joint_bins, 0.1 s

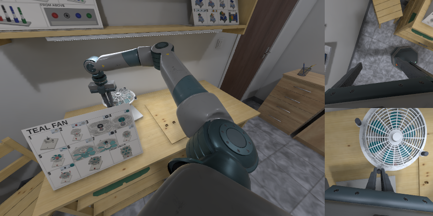R joints 106 43 -111 84 -77 82 83, 679 -329 165, -1 -1 -100, -71 -70 1, 15. L joints 14 116 5 110 121 -98 21, 378 533 386, 0 0 -100, 0 -100 0, 128. Torso joints 671. Base. Head -56 40. Camera 102 -69 606, 43 -63 -64, -83 -56 0

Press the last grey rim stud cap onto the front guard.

127 128 128 128 128 128 128 0 128 128 128 128 128 128 128 255 128 128 128 128 128 128
